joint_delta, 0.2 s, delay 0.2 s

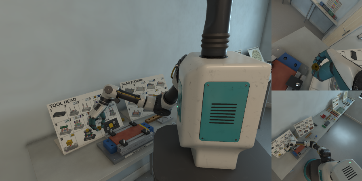R joints 16 38 97 63 -83 -40, 476 -355 126, 0 -1 -100, 68 74 0, 19, tips 15 28 124, 24 63 126, 6 63 125, -10 43 56, -22 42 51. Torso joints 461. Base. Camera 128 473 664, 14 -93 -35, -99 -13 -4

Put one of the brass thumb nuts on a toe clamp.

R441629511676515386485t502514496i498491497m499494497r500500500l500500500 B500500500
